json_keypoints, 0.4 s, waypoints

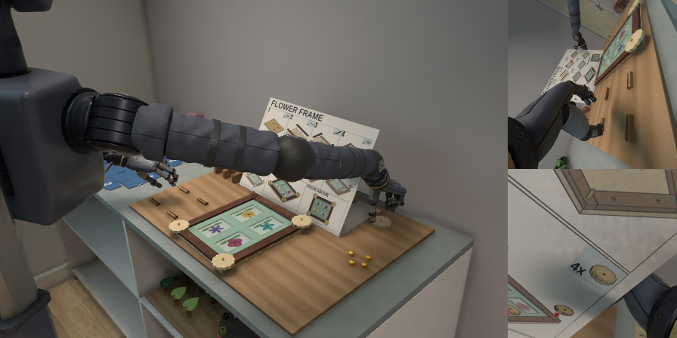R 578 -656 47, 1 0 -100, 90 -44 1, 67, tips 15 5 124, 24 88 126, 6 87 125, -10 40 66, -21 39 59. L 499 2 76, 45 -36 -82, 4 92 -38, 48, tips 15 -15 124, 23 -78 125, 6 -79 125, -10 -40 66, -21 -39 60. Base. Camera -574 -769 748, 82 36 -44, 38 -93 -5
{"right": {"points": [577.3, -656.3, 167.2, 539.1, -636.9, 47.0, 617.3, -675.2, 47.5], "thumb": [14.9, 5.4, 124.3], "index": [23.9, 87.5, 125.6], "middle": [6.4, 87.4, 125.1], "ring": [-10.1, 40.1, 65.8], "little": [-21.3, 39.4, 59.3]}, "left": {"points": [445.3, 44.7, 174.0, 500.9, 33.2, 62.9, 497.9, -29.9, 89.0], "thumb": [15.0, -14.9, 124.2], "index": [23.5, -77.9, 125.4], "middle": [6.4, -78.6, 125.3], "ring": [-10.0, -39.9, 65.9], "little": [-21.2, -39.0, 59.7]}, "base": [0.0, 0.0, 0.000]}

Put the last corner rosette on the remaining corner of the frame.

{"right": {"points": [579.6, -655.2, 145.2, 540.2, -636.7, 25.2, 618.7, -674.2, 25.2], "thumb": [15.1, 5.2, 124.3], "index": [23.8, 88.0, 125.5], "middle": [6.3, 87.2, 125.1], "little": [-21.0, 39.4, 59.4]}, "left": {"points": [445.4, 44.6, 174.0, 501.0, 33.3, 62.8, 498.0, -30.3, 89.0], "thumb": [15.6, -14.2, 124.2], "index": [23.7, -78.7, 125.3], "middle": [6.4, -78.7, 125.2], "ring": [-10.1, -40.0, 65.4], "little": [-20.8, -39.0, 59.7]}}
